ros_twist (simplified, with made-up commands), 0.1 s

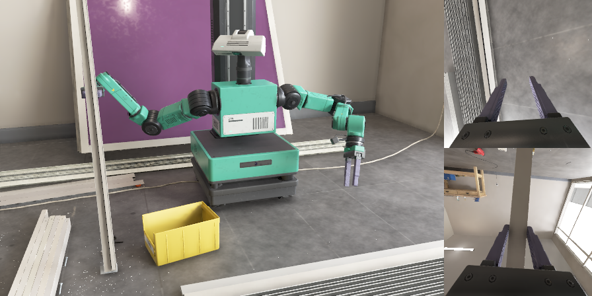R 229 -612 530, 100 3 9, -3 100 1, 38. L 456 295 178, 40 -26 -88, -91 0 -41, 50. Camera 1699 -516 791, -92 23 -31, 25 97 -2

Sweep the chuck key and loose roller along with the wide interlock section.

right_twist: {linear: {x: 0.056, y: 0.048, z: 0.035}, angular: {x: 0.01, y: 0.14, z: -0.18}}
right_gripper: {position: 0.029}
left_twist: {linear: {x: 0.000, y: 0.000, z: 0.000}, angular: {x: 0.00, y: 0.00, z: 0.00}}
left_gripper: {position: 0.050}
